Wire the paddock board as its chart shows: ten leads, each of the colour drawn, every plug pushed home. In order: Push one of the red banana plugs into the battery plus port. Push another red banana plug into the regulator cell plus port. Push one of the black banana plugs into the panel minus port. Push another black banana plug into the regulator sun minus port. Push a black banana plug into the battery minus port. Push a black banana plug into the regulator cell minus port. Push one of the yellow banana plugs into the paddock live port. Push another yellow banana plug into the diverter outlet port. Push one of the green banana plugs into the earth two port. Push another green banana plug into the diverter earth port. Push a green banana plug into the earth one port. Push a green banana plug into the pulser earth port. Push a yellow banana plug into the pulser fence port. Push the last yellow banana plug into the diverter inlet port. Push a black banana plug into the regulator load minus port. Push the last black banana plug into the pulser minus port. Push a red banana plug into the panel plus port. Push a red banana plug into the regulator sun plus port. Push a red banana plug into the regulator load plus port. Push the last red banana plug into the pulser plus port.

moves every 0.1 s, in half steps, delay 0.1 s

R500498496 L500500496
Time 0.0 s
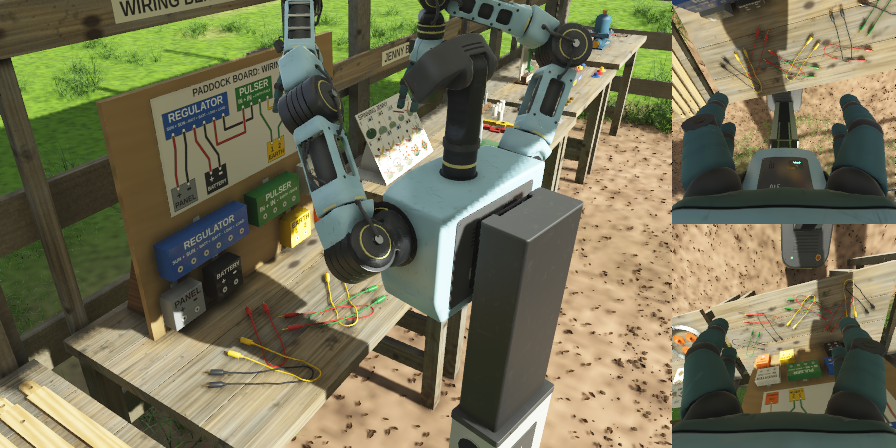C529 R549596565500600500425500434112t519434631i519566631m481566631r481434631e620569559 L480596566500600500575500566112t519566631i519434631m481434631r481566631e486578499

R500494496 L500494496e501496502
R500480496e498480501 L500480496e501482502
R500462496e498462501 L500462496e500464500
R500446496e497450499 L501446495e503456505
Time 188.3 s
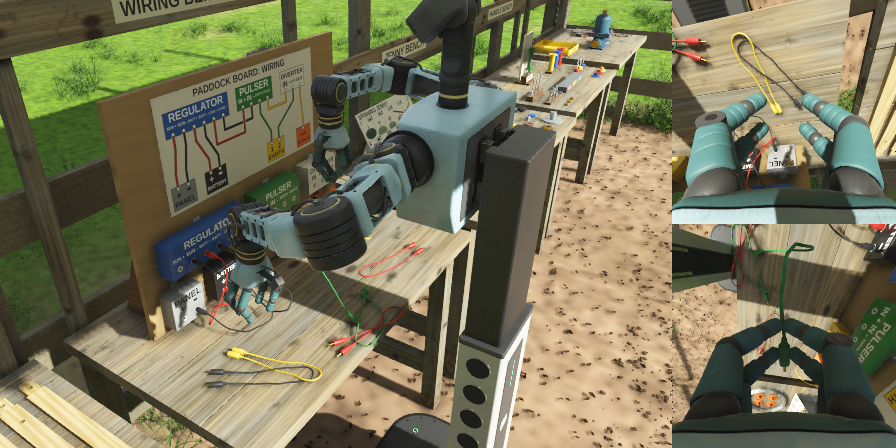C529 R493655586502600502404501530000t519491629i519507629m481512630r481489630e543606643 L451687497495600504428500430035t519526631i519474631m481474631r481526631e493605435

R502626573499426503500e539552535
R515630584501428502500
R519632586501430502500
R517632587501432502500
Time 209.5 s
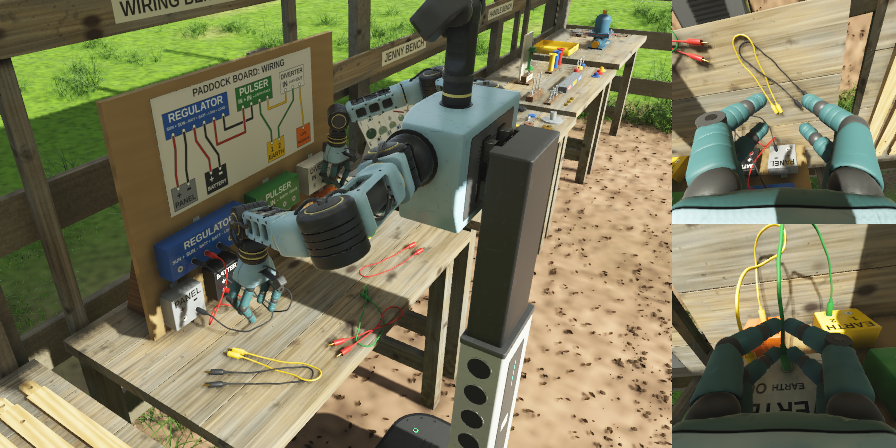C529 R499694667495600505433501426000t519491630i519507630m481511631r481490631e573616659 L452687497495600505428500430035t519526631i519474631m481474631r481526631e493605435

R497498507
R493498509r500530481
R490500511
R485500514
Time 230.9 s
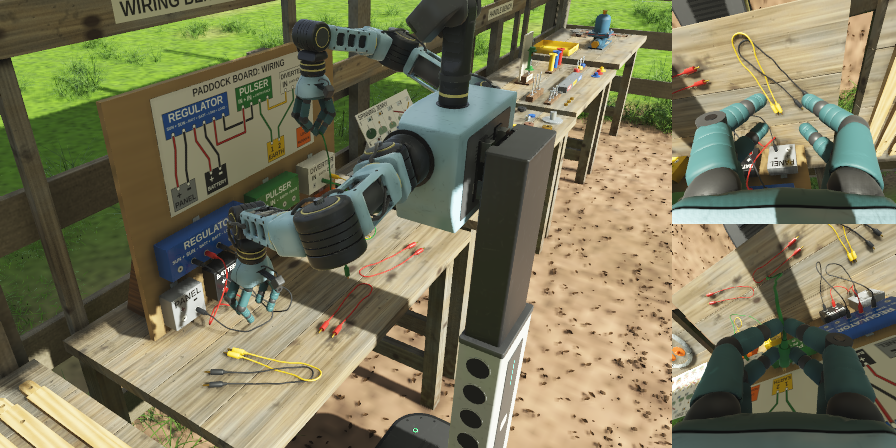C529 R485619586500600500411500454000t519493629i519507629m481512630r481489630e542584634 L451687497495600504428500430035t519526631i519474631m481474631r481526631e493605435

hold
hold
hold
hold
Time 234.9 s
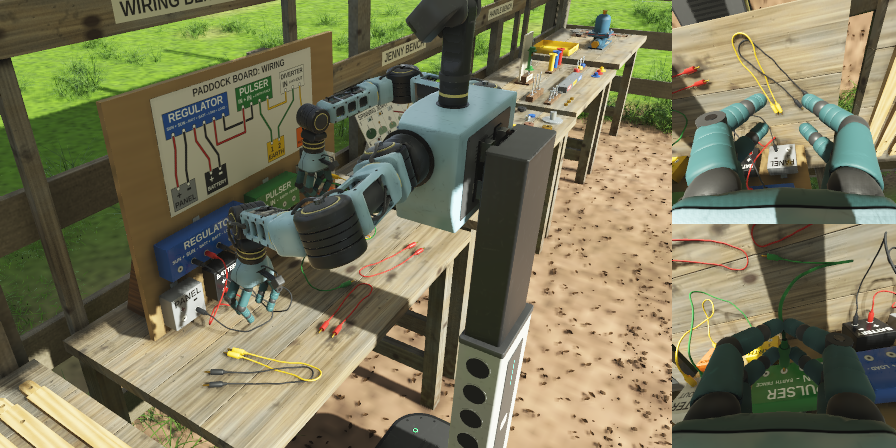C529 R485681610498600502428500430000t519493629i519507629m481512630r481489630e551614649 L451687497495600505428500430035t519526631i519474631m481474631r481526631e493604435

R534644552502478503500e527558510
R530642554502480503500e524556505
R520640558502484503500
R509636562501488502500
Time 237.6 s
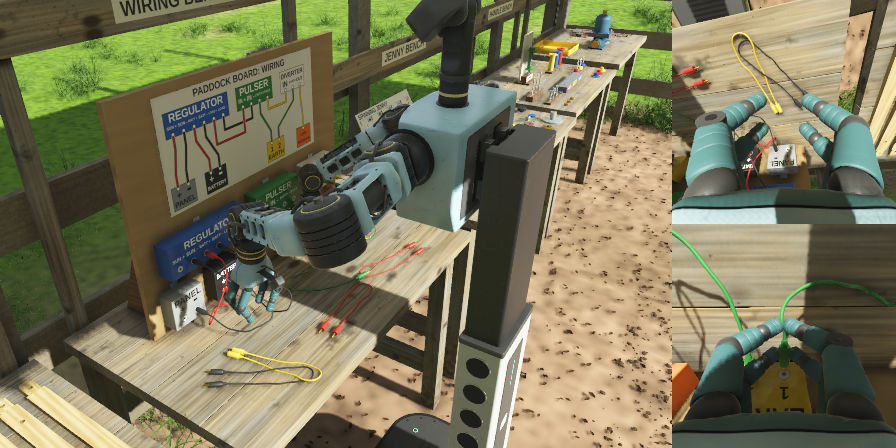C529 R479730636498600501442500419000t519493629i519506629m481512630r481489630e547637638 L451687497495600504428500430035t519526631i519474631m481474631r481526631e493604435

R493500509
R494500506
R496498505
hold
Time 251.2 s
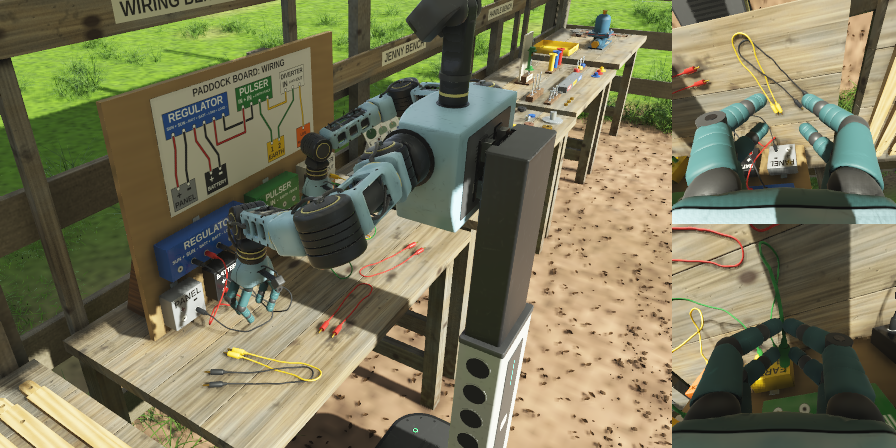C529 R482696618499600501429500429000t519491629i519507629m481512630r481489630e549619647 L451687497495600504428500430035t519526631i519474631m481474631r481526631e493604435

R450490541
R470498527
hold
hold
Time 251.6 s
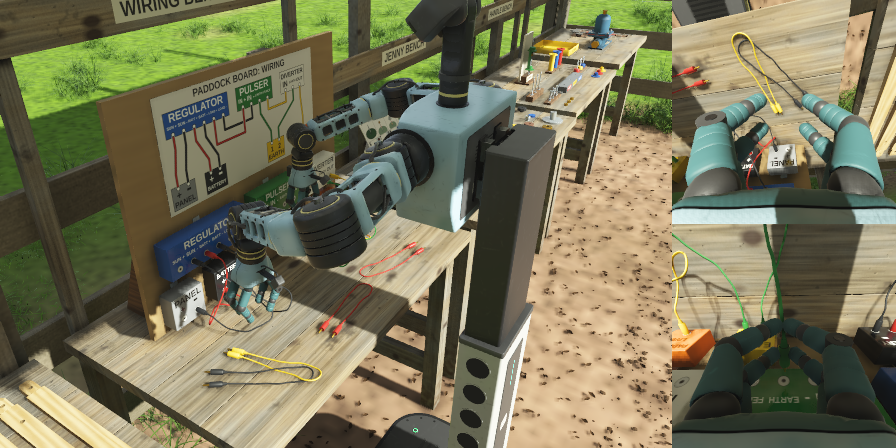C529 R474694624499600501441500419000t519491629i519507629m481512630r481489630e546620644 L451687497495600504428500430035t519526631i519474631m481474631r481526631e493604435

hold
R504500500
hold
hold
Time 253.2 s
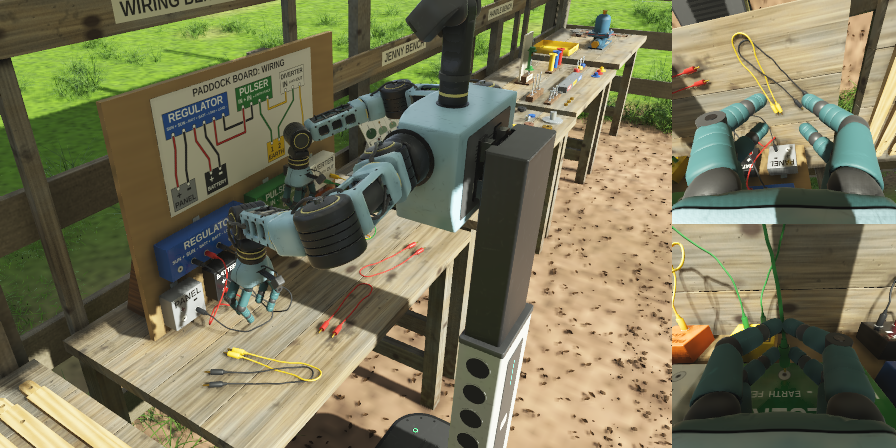C529 R472694626499600501440500420000t519491629i519507629m481512630r481489630e545620643 L451687497495600504428500430035t519526631i519474631m481474631r481526631e493605435

R494498506
R496500505
R498500504
hold
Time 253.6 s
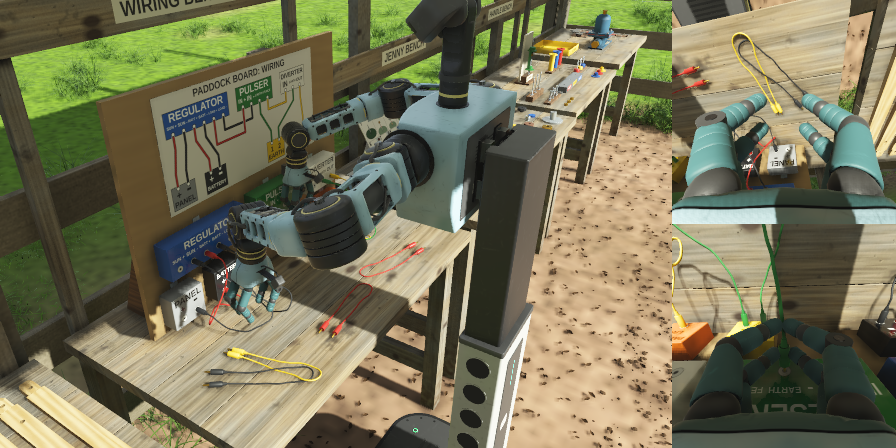C529 R470694627499600501440500420000t519491629i519507629m481512630r481489630e544619642 L451687497495600504428500430035t519526631i519474631m481474631r481526631e493605435

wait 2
R501498502t500519489i500472481m500469480r500531480
R498500504t500520489i500470480m500467479r500533479
R495500508t500520488i500470479
R492500510r500533478
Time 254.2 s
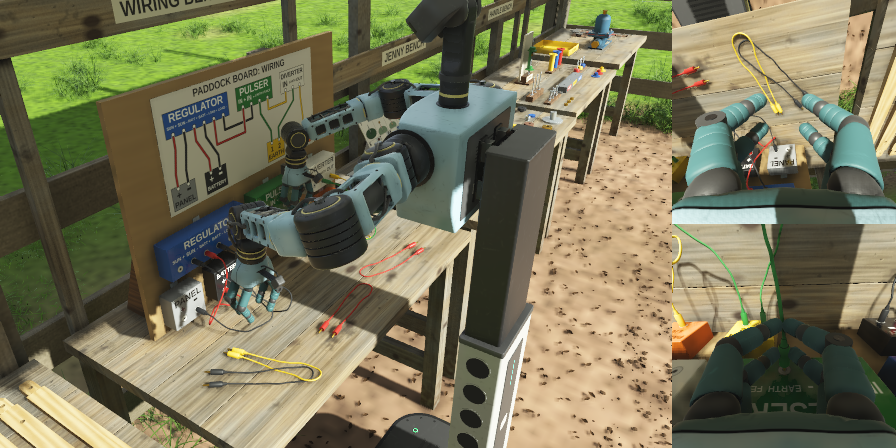C529 R470694627499600501440500420000t519491629i519506629m481511630r481489630e543620642 L451687497495600504428500430035t519526631i519474631m481474631r481526631e493605435

R490500511
R490500511
R490500511
R487500513
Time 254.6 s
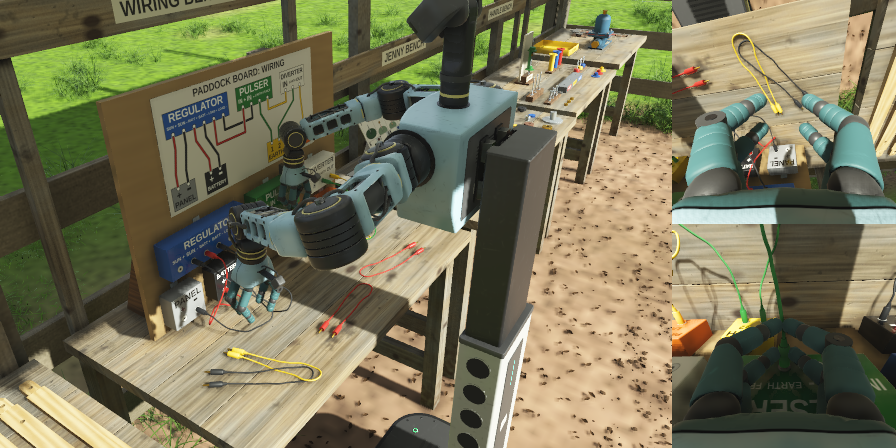C529 R468694628499600501440500420000t519491629i519506629m481511630r481489630e542620641 L451687497495600505428500430035t519526631i519474631m481474631r481526631e493605435

R485502514
R485502514
R485500514499500503500
hold
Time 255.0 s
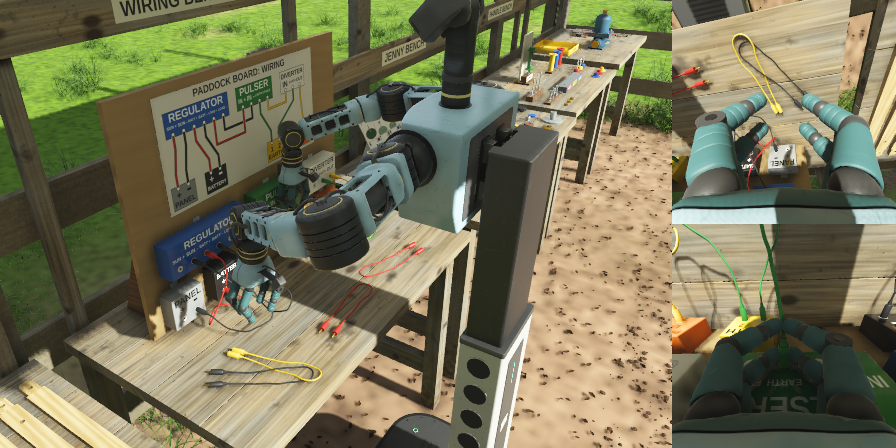C529 R467694629499600501440500420000t519491629i519506629m481511630r481489630e541621639 L452687497495600505428500430035t519526631i519474631m481474631r481526631e493605435

hold
hold
R499500505 L492508510
R508498498500500500500t500514492i500478486m500475485r500526485 L489514513
R510498497t500501499i500495497m500491496r500509496 L486520520
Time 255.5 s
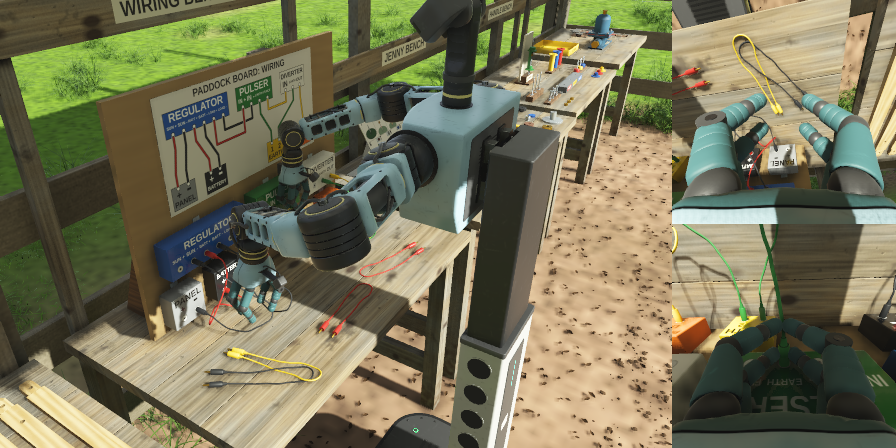C529 R468694629498600501440500420000t519491629i519506629m481511630r481489630e541621640 L452687497495600505428500430035t519526631i519474631m481474631r481526631e492605436

R511492496t500491502i500511502m500506501r500494501 L487524522
R521478488t500489502i500514502m500508501r500492501 L489528521
R538464477t500489502i500515502m500508501r500492501 L489530521
R566456470500498500500t500495500i500507501e546470542 L485536525
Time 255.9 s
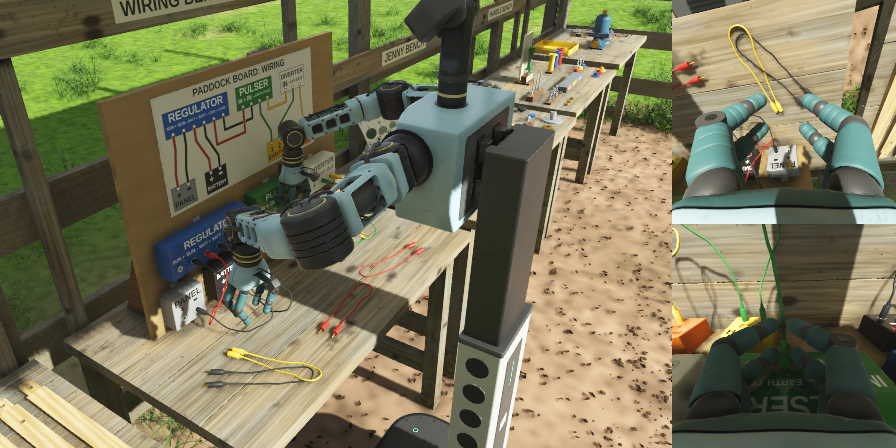C529 R469692628499600501440500420017t519483631i519516630m481517631r481483631e544619643 L448692501496600504428500430035t519526631i519474631m481474631r481526631e487607438

R592458471500496500500t500495500i500506500m500506500r500494500e561468552 L482540532
R619472496500496500500t500494500i500506500m500506500r500494500e589472563 L479546536
R635484524500494500500t500495500m500505500r500495500e614478567 L478550537
R647496547500494500500e633486563 L477550539500492500500
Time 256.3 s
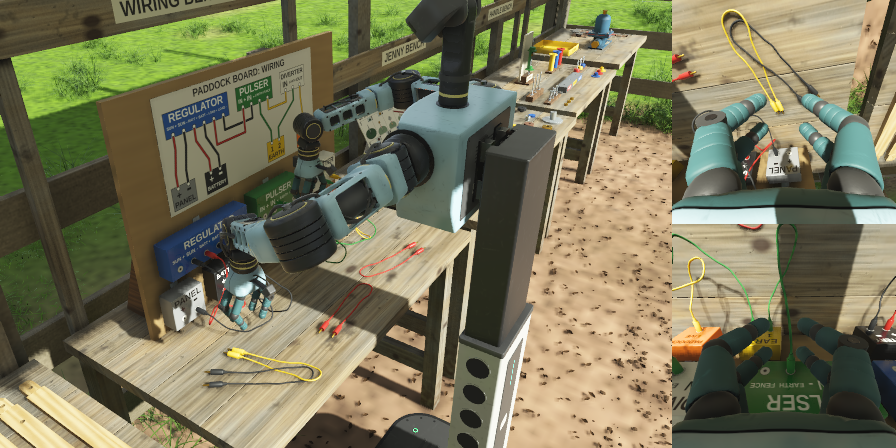C529 R485686625498600502442500419032t519475631i519524631m481524631r481476631e558614654 L445700506496600504428500430035t519526631i519474631m481474631r481526631e479612444

R649498555500492500500e642492550 L478550541499484498500
R649502558500492500500e648490537 L480548540497476499500
R647502559500490500500 L480548537496470498500
R647502559500490500500 L482548536496468498500
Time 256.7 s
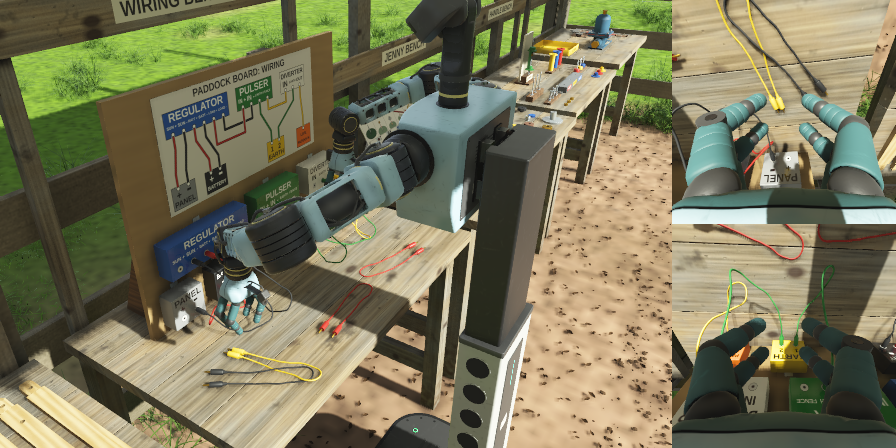C529 R509686635496600502446499416036t519474631i519526631m481526631r481474631e584612662 L440709513497600503435500424035t519526631i519474631m481474631r481526631e471617452

R649502558500490500500 L482546536498466497500
R649502558502490499500 L483544534498468497500
R649502558502490499500 L485542530498472497500
R647502559502492499500 L488540523499476498500
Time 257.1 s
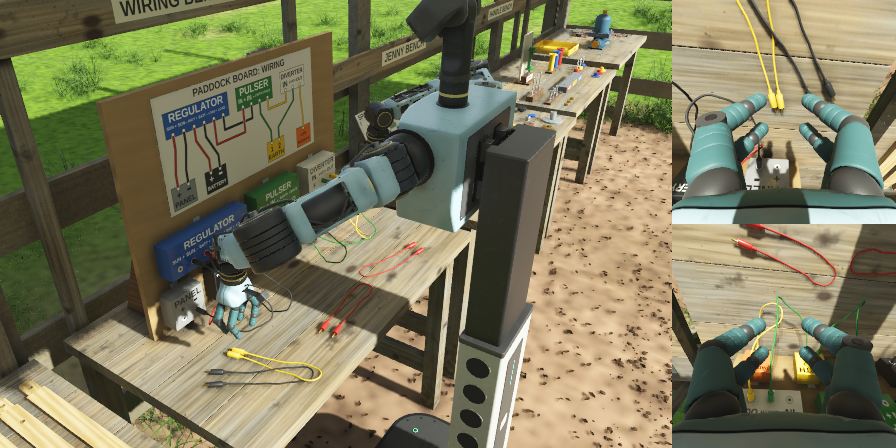C529 R537686646494600502452499412036t519474631i519526631m481526631r481474631e613612658 L436718520499600500453500412035t519526631i519474631m481474631r481526631e465623460

R644502558500492500500 L491538520499480498500
R635502554500494500500 L494536513500486500500
R622500548502494499500 L497532507500492500500
R598500539502496499500 L499526503
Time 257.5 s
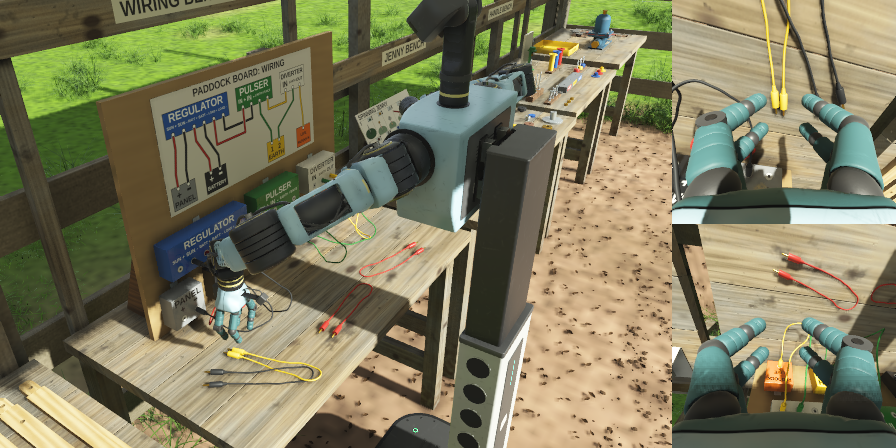C529 R560687656493600502455499410036t519474631i519526631m481526631r481474631e636612644 L435724522500600500462500407035t519526631i519474631m481474631r481526631e463627465

R576500529e551502444 L500522500
R545500517 L500514500
R523500507
hold
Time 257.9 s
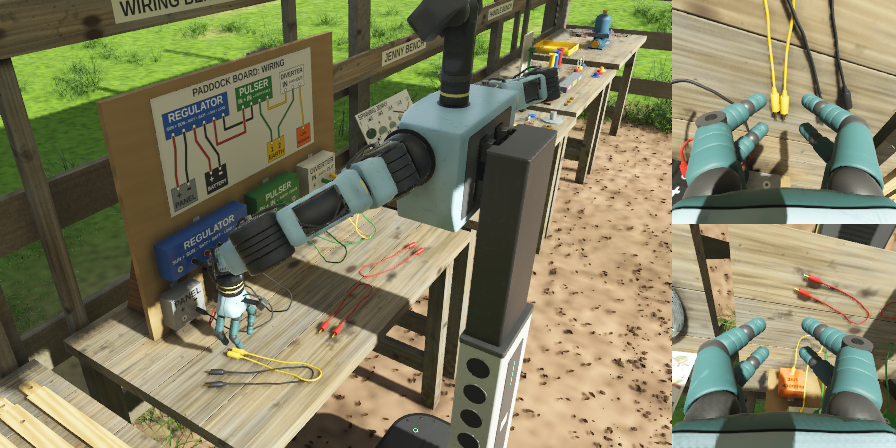C529 R569687660493600502456499410036t519474631i519526631m481526631r481474631e643612637 L435727523500600500462500407035t519526631i519474631m481474631r481526631e463628467

hold
hold
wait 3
R499498498
hold
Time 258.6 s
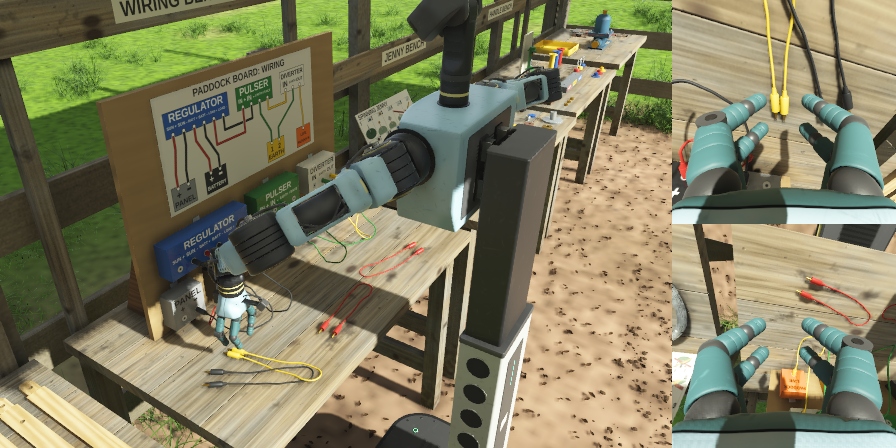C529 R569687660494600502456500410036t519474631i519526631m481526631r481474631e643612637 L435727523500600500462500407035t519526631i519474631m481474631r481526631e463628467

hold
hold
L502512492t500495500i500506500m500506500r500494500
L505524485500498500500i500510500m500511500r500489500
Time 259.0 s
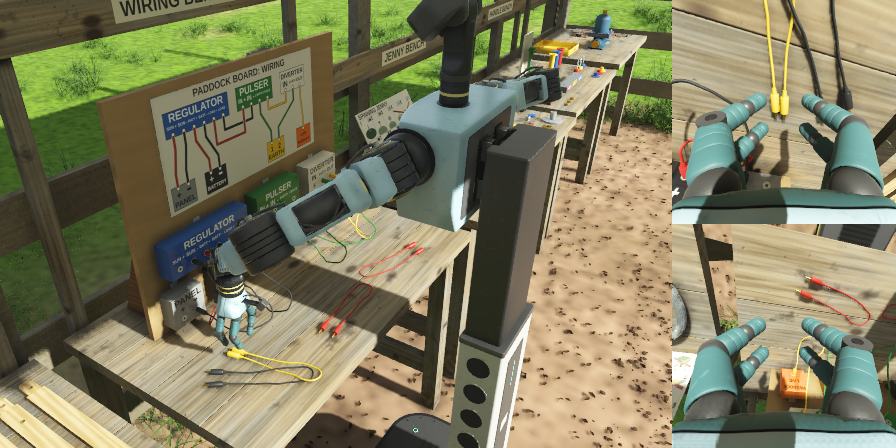C529 R569686660494600502456500410036t519474631i519526631m481526631r481474631e643612637 L435728522500600500462500407033t519525631i519475631m481475631r481525631e463628467

L506540483t500495500i500505500m500507500r500493500
L505546485501498502500t500495500i500505500m500505500r500495500
L504548491t500495500i500503500m500503500r500497500
L504546495t500495499i500508498m500507498r500493498
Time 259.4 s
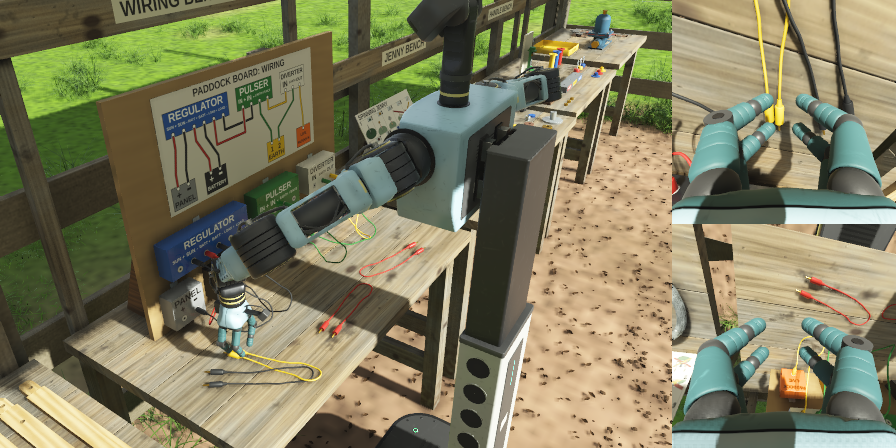C529 R569686660494600502456500410036t519474631i519526631m481526631r481474631e643612637 L435735520500600500463500407019t519518631i519482631m481483631r481517631e463631468

L502538496t500499500i500501500m500501500r500499500
L502532499t500492497i500511496m500511496r500489496
L502520499t500500501i500499501m500498501r500502501
L501516497t500501501
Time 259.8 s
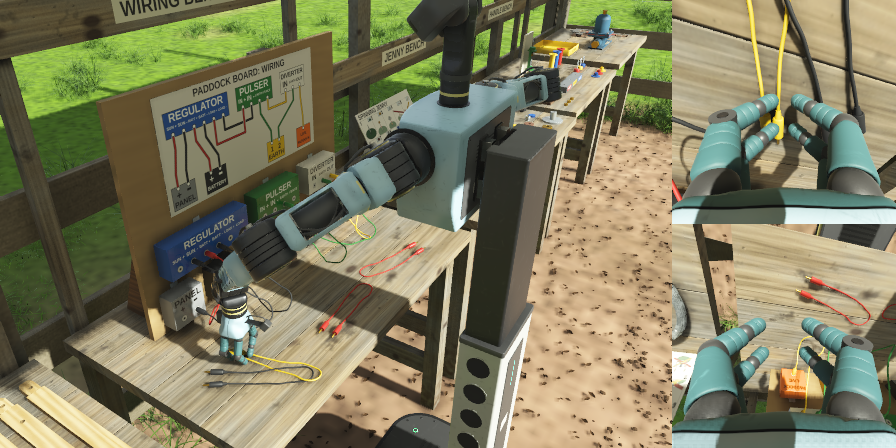C529 R569686660494600502456499410036t519474631i519526631m481526631r481474631e643612637 L436741520500600500463500407007t519512630i519489629m481489629r481510629e463634470

R501500497 Lm500494503r500505502
L500512496t500495500i500503501r500497501e494502510
L500512493m500496502
L500512493497498499500t500497500i500502500m500498501r500497500
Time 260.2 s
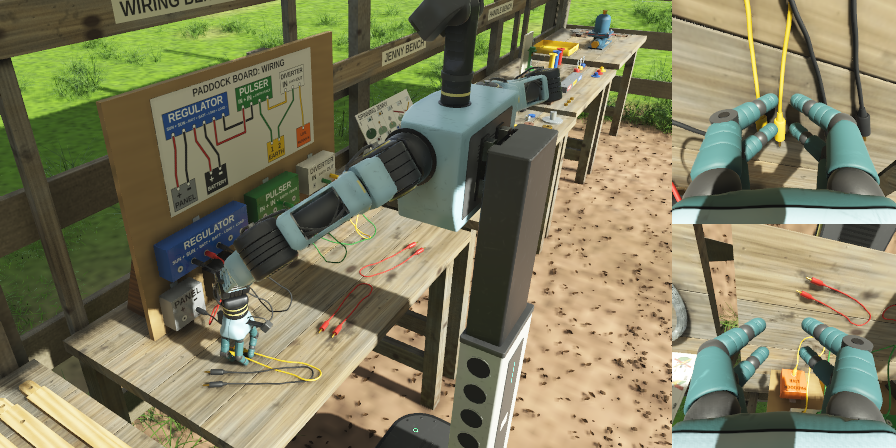C529 R570687661494600502456499410036t519474631i519526631m481526631r481474631e643612637 L436742520499600500463500407007t519511631i519488631m481483631r481512631e463634471

L500508496t500495498i500508497m500509498r500492497
L500508496t500494497i500511495m500513496r500490495
Lt500494497i500511495m500513495r500489495
L500508496t500494497i500510495m500514495r500488495
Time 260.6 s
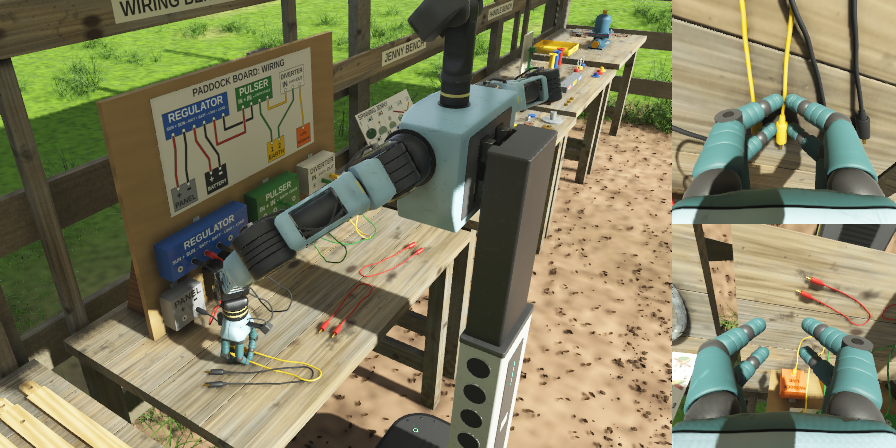C529 R570687661494600502456499410036t519474631i519526631m481526631r481474631e643612637 L436742520499600500464500407000t519508630i519492630m481485630r481510630e462635472

Li500511495m500515495r500488495
Lt500493497i500512494m500516494r500486494
Lt500492497i500514494m500517494r500485494
Lt500491496i500515493m500518493r500484492
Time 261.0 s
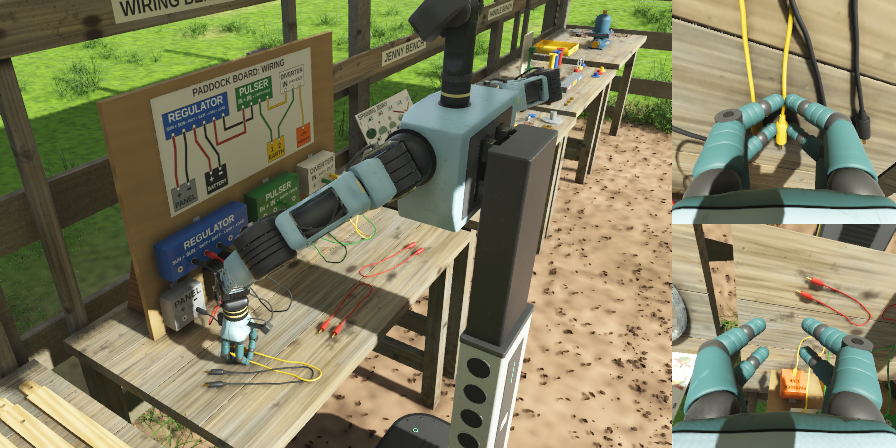C529 R570687660494600502456499410036t519474631i519526631m481526631r481474631e643612637 L436742520499600500464500407000t519508630i519492630m481485630r481510630e463635472

Li500516492m500519492r500483491
L500506496t500490495m500520492
L502500499499502498500t500494497i500511495m500515494r500488494
L503494501499506498500t500502500i500500499m500506499r500498499
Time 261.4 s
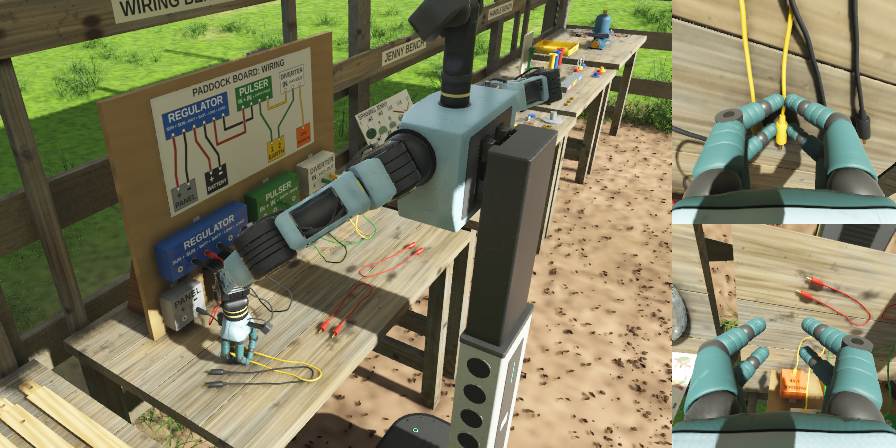C529 R569687661494600502456499410036t519474631i519526631m481526631r481474631e643612637 L436742520499600500463500407000t519508630i519492630m481486630r481510630e463635472

Lt500507501i500493501m500500501r500505501
Lt500507502i500491502m500499501r500505501
L503498498t500506501m500499500r500505500
L503502498t500502500i500496501r500503500
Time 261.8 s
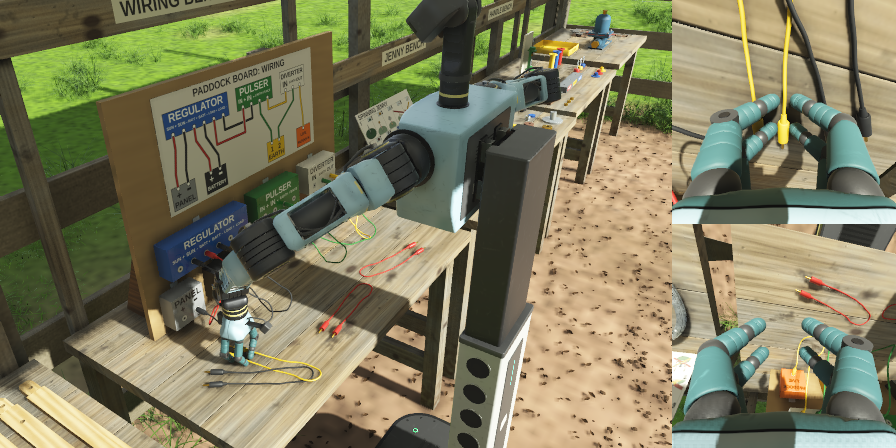C529 R569687660494600503456500410036t519474631i519526631m481526631r481474631e643612637 L436742520500600500461500408014t519515631i519485631m481485631r481515631e462634472

L502504499i500499500r500501500
L502506499t500495500i500506500m500505500r500495500
Li500505500r500495500
L501506497t500495500i500505500m500505500r500495500
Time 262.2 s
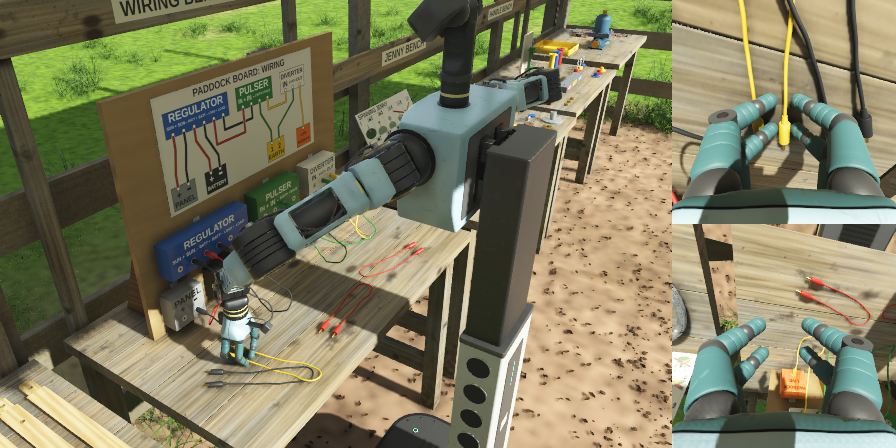C529 R569687660494600502456499410036t519474631i519526631m481526631r481474631e643612637 L436742521500600500461500408009t519512631i519487631m481487631r481514631e462635472

Lt500499499i500503498m500503498r500497498
L500508496t500494497i500511495m500512495r500488495
L501510497t500486493i500521489m500524488r500476488
Lt500483491i500525486m500530484r500471484
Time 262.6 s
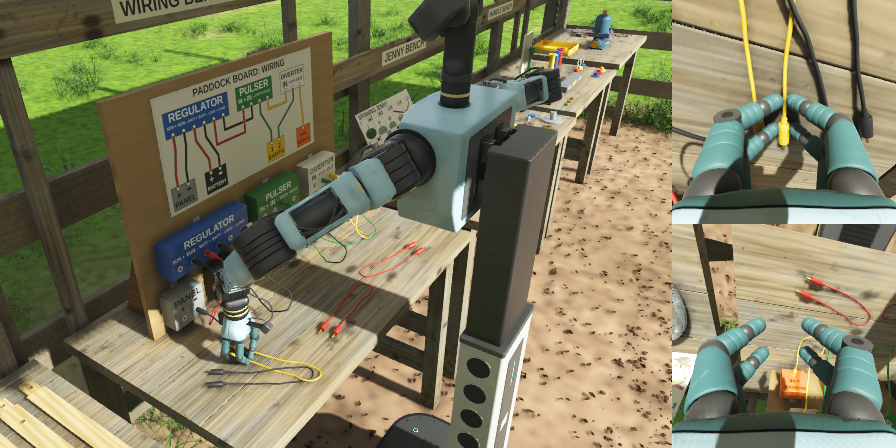C529 R569687660494600502456499410036t519474631i519526631m481526631r481474631e643612637 L436742521499600500461500408000t519508629i519493629m481488630r481512630e462635472

Lt500484492
hold
hold
L500480496500500500500
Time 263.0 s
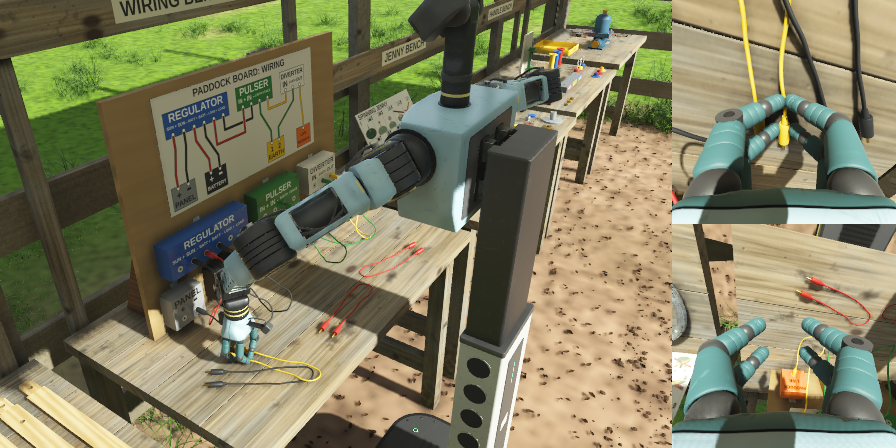C529 R570687660494600502456499410036t519474631i519526631m481526631r481474631e643612637 L436742521499600500461500408000t519508629i519494629m481489630r481512630e462635472

L503448493
L511408487
L522384475
L540370458
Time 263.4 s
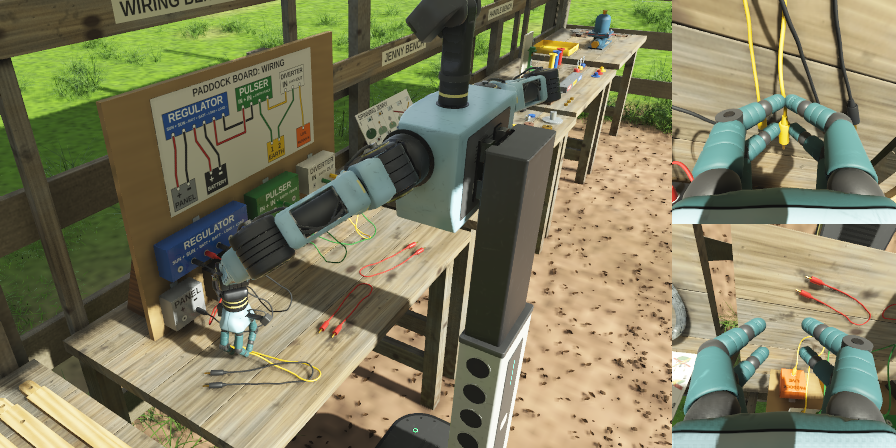C529 R569687660494600502456500410036t519474631i519526631m481526631r481474631e643612637 L437730519499600500462500408000t519508629i519494629m481489631r481512630e464628464

L553368445
L560366436
L562368435499502498500
L554362442499504498500
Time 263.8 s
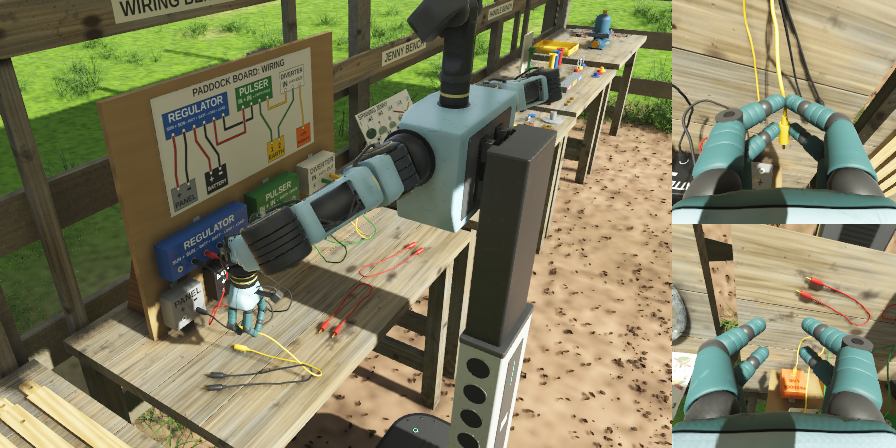C529 R569687660494600502456500410036t519474631i519526631m481526631r481474631e643612637 L448705508498600500461500408000t519508629i519494629m481489631r481512630e474615448

L546356449499506498500
L535348461499508498500
L522344471499508498500e572468457
L511342479499508498500e555482472
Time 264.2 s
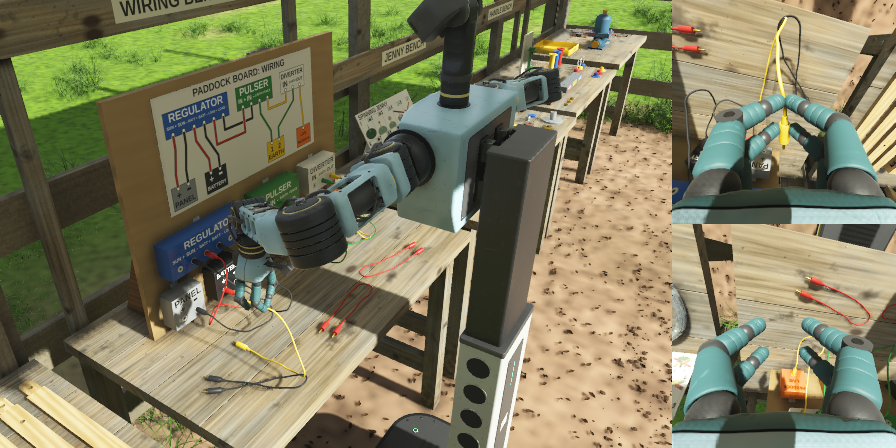C529 R569687660494600502456500410036t519474631i519526631m481526631r481474631e643612637 L453682502498600500458499409000t519508629i519494629m481489631r481512630e489606437

L503340486499508498500e537498480
L507340491499508498500
L510340494501508497500
L511340496499508498500
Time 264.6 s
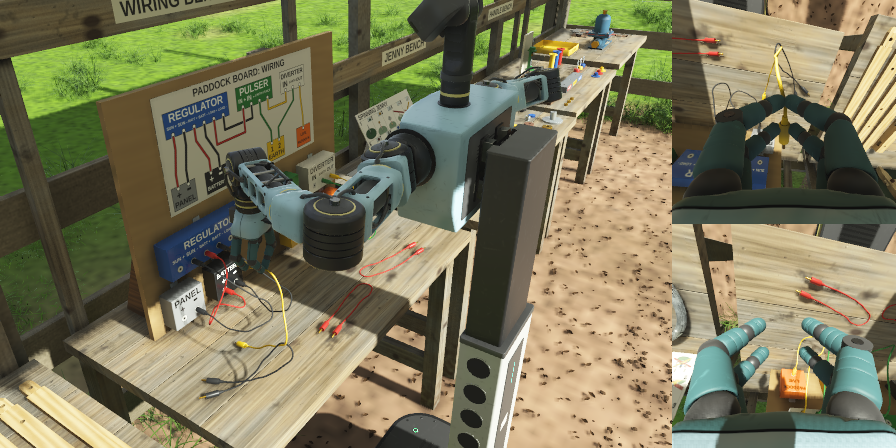C529 R569687660494600502456500410036t519474631i519526631m481526631r481474631e643612637 L454651500498600500454500411000t519508629i519494629m481489631r481512630e494605435

L510344497499508498500
L507366496
L503392498499504498500
L501412497499504498500e468486521
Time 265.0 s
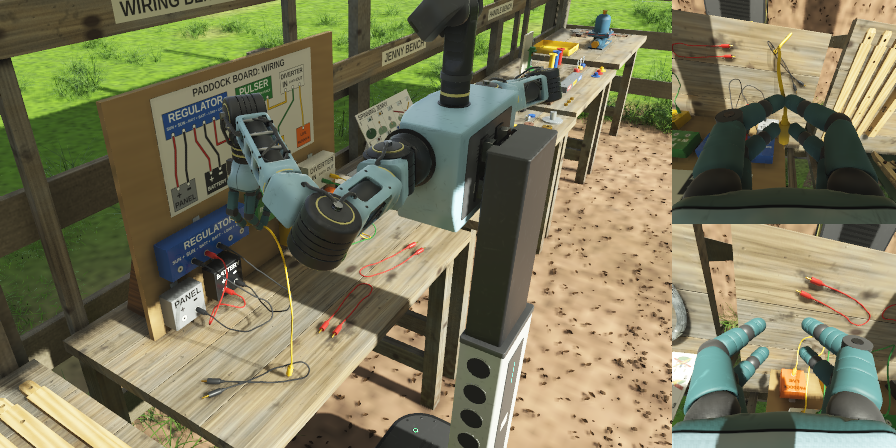C529 R569687660494600502456500410036t519474631i519526631m481526631r481474631e643612637 L455631500499600500451499413000t519508629i519494629m481489631r481512630e488605437

L501426497e481468516
L502436499e493458509
L503456501e499464505
hold
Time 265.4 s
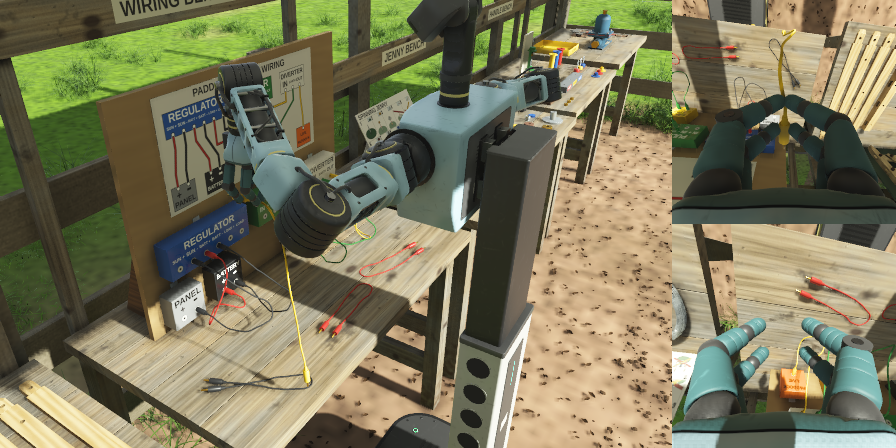C529 R569687660494600503456500410036t519474631i519526631m481526631r481474631e643612637 L455620500499600499450499413000t519508629i519494629m481489631r481512630e486600439

hold
hold
hold
hold
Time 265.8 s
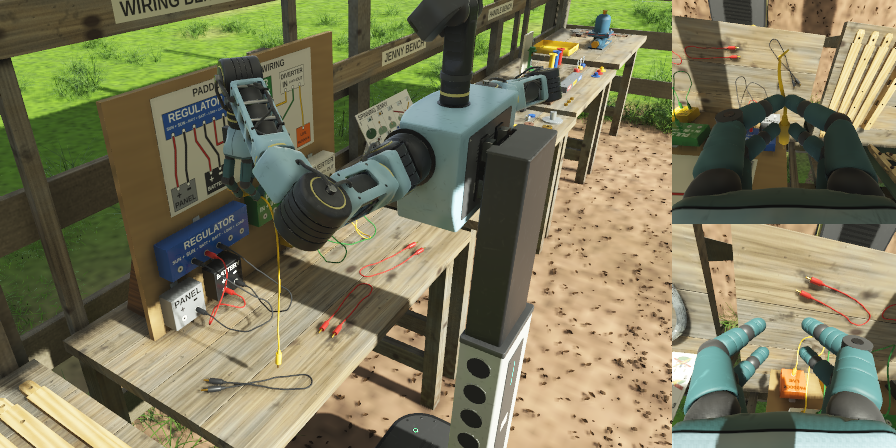C529 R569687660494600502456500410036t519474631i519526631m481526631r481474631e643612637 L455619500499600500450499414000t519508629i519494629m481489631r481512630e486599440

hold
hold
hold
hold
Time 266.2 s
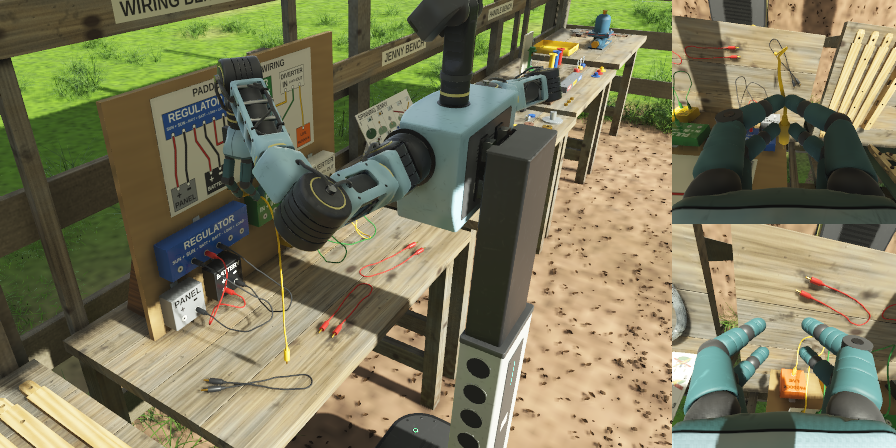C529 R569687660494600502456500410036t519474631i519526631m481526631r481474631e643612637 L455619500499600500450499414000t519508629i519494629m481489631r481512630e486599440

hold
L493500504502502499500e495500503
L485500509502504499500e485502509
L480500514502506499500e479500515
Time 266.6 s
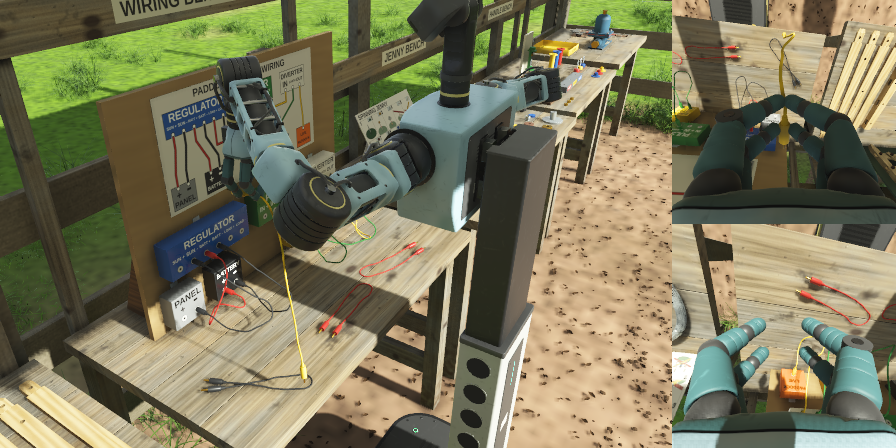C529 R569686660494600503456500410036t519474631i519526631m481526631r481474631e643612637 L453619501500600500448500414000t519508629i519493629m481489631r481512630e485599440

L480498514e479500515
L487500510e486500511
Le492498507
L500500500
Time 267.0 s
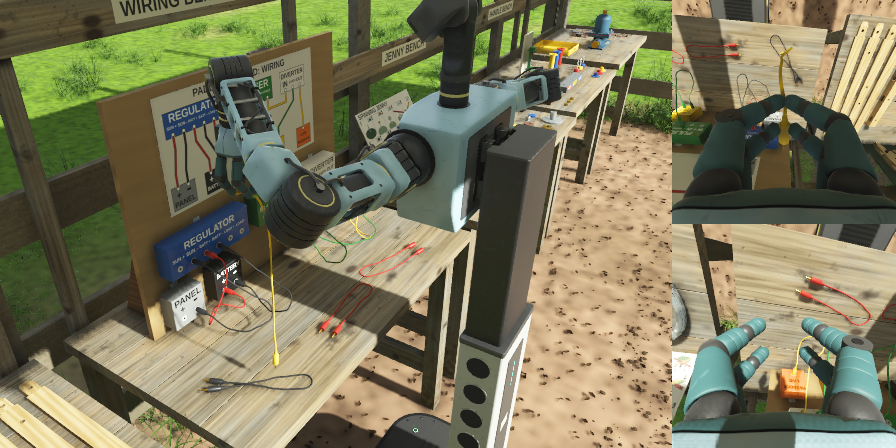C529 R569687660494600502456500410036t519474631i519526631m481526631r481474631e643612637 L451619503500600500447500415000t519508629i519493629m481489631r481512630e482599442

hold
hold
hold
hold
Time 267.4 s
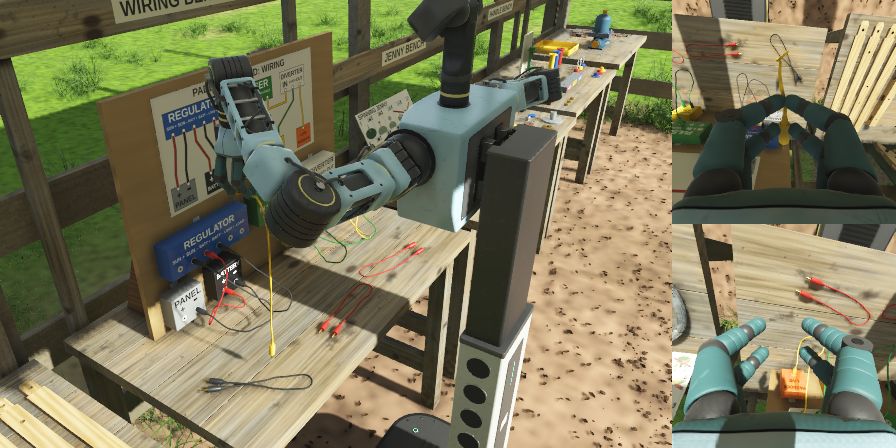C529 R569687660494600502456500410036t519474631i519526631m481526631r481474631e643612637 L451619503500600501447500415000t519508629i519493629m481489631r481512630e482599442

hold
B500496500
B500487500
B501474500
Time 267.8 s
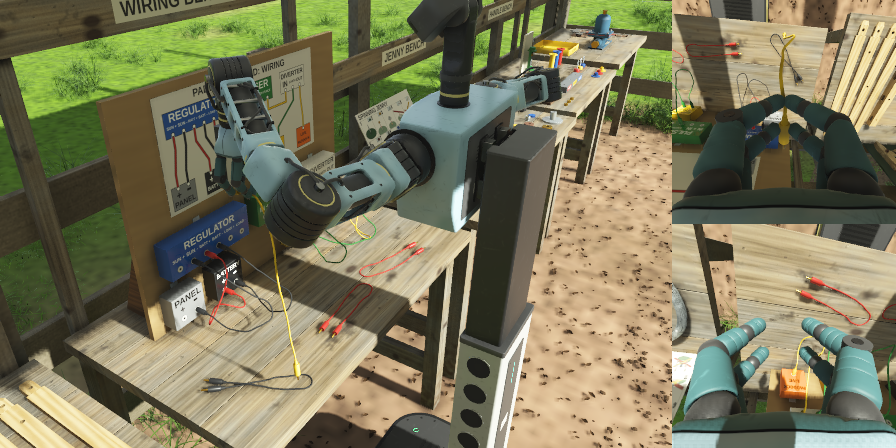C529 R570686661494600503456500410036t519474631i519526631m481526631r481474631e645612639 L451619503500600501447501415000t519508629i519493629m481489631r481512630e484599444

B501462500
B501452500
B501445500
B501442500
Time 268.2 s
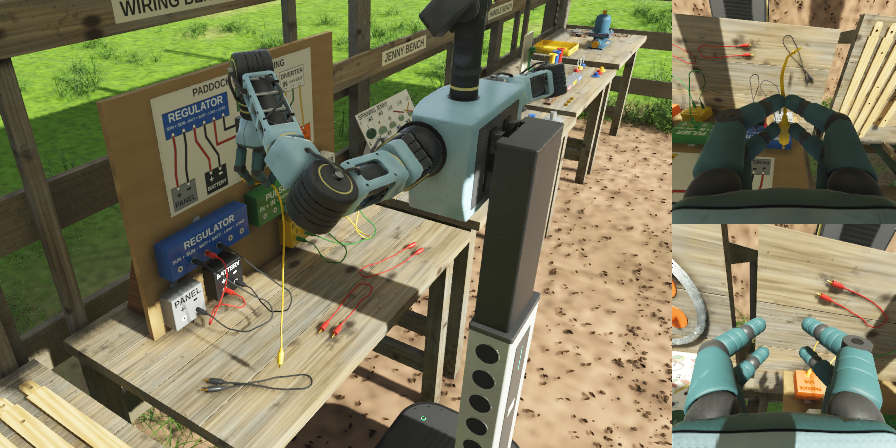C529 R581687678494600502456500410036t519474631i519526631m481526631r481474631e655612655 L463619520500600501447500415000t518507629i519493629m481489631r481512630e494599460

B501443501
B501447501
B501454500
B501464500
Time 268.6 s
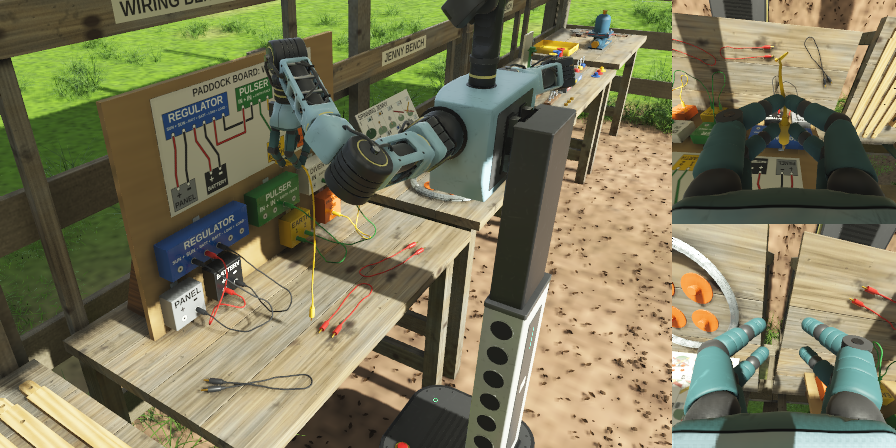C529 R595687697494600502456499410036t519474631i519526631m481526631r481474631e668612673 L476619539500600500447500415000t518508629i519493629m481489631r481512630e508599478

B501476500
B501488500
hold
hold
